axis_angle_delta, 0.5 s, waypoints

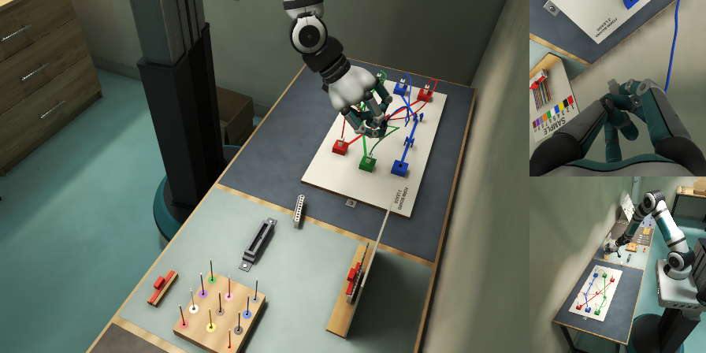R 559 -364 1008, 70 -9 -70, 70 -10 71, 19, tips 0 29 98, 13 -1 144, 6 -10 116, -5 -11 115, -13 -1 144. Base. Camera 511 -1080 1582, -19 65 -73, 96 28 -1

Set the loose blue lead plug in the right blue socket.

position: 8.3 3.0 -4.0; rotation: -0.82 -0.56 -0.12 0.2; gripper: 2.4; thumb: 0.0 0.0 0.2; index: -2.0 0.3 -1.3; middle: -1.4 -0.2 -1.5; ring: 1.4 -0.3 -1.5; little: 2.0 0.3 -1.3
base: 0.0 0.0 0.0
